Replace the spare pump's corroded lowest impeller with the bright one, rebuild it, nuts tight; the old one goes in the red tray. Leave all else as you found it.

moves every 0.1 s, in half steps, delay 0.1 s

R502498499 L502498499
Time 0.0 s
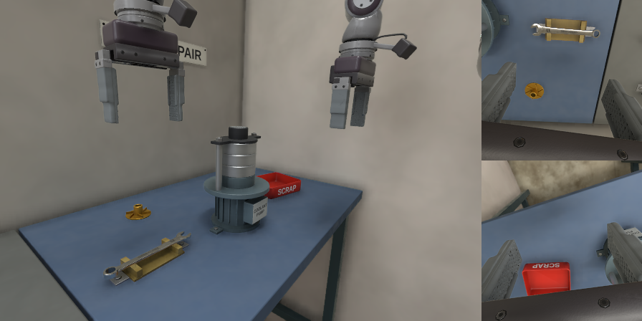C513 R557513385501600500430500429094e579390375 L462511352499600500429500429094e503404325

R495490496 L517496493
R483476491 L537494481
R469458483 L564492468
R455442477 L589490454
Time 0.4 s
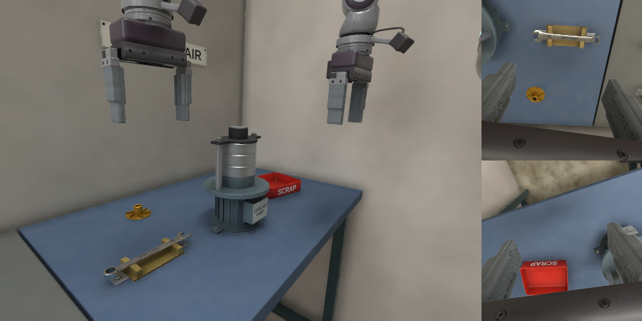C513 R554510383501600500430500429094e579389374 L467510349499600500429500429094e504401324

R446432474 L604490448
R443428473501502502500 L609490445
R452440477 L607490446
R465456483 L607490446
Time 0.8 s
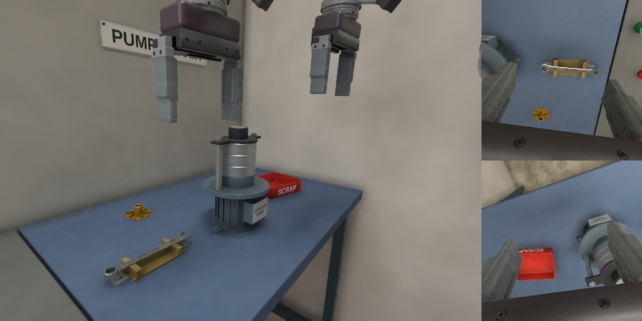C513 R542496378500600501429501429094e582383367 L488508338499600501429500429094e514390320

R479474491 L593492453
R494488497 L573492463
L546496476
L520498491
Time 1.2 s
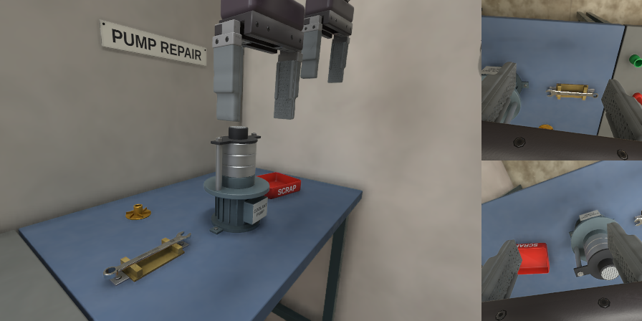C513 R538491376500600500429500429094e583381365 L506507329499600501429500429094e523384316

hold
L502498499499500498500
hold
hold
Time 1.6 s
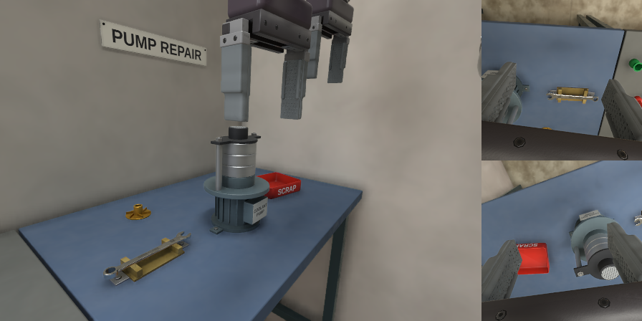C513 R538491376500600500429500429094e583381365 L507507329500600500429500429094e524383316

hold
L503498501
R504498500 L504498500
L504498500
hold
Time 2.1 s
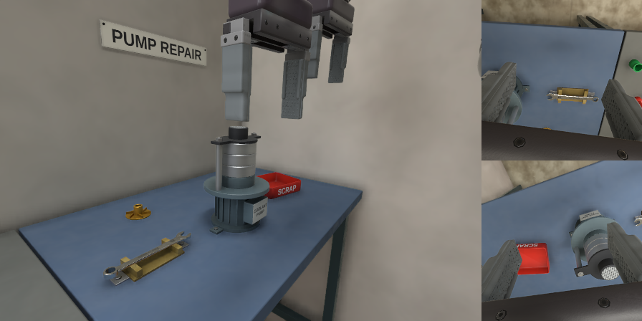C513 R539491376500600500429500429094e583381365 L507507329500600500429500429094e524383316

R502498499
hold
B501500501
B509500505
B523500513
B537500521
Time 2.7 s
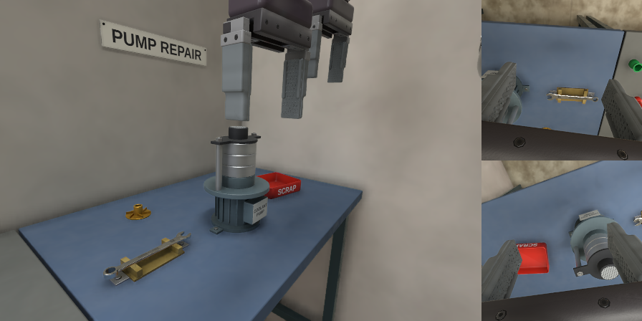C513 R538491376500600500430500429094e582381366 L507506329500600500430500429094e523383317

B547500526
B551500528
B551500528
B544500525
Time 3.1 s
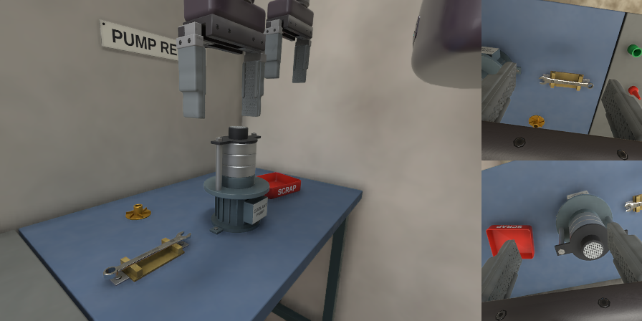C513 R519491385500600500435500424094e565381377 L492507335500600500435500424094e509383324

B533500519
B519500511
hold
hold
